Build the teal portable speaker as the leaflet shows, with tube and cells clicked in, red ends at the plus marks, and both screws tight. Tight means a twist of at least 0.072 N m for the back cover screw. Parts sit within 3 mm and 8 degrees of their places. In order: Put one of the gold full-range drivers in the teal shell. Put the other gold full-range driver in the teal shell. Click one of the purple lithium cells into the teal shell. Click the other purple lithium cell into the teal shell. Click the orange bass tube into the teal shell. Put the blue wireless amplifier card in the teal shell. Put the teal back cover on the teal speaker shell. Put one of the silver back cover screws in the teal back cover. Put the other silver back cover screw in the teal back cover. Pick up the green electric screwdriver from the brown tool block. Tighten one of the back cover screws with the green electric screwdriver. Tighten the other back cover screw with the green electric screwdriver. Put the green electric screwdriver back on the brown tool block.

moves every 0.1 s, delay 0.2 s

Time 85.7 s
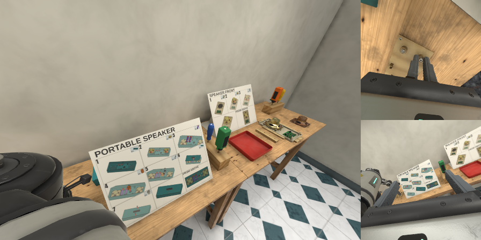C535 R578539242449507586584526548110e576584153 L406635289499600500568500427007e381519261 E534534

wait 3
L500492502
L500483505
L500479519
L499479534
L500482543e501498517
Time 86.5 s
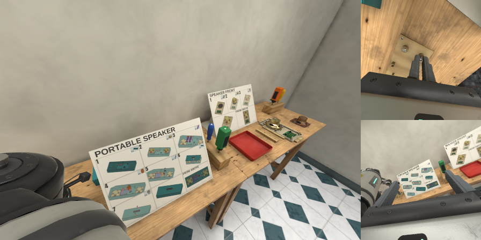C535 R578538242449507586584526548110e576584153 L406630291499600499568500427008e382514262 E534534

L500485547e499505517
L500486549e499509520
L501487549e500512523
L504488549500500500500e501514526
L507489549e502517528
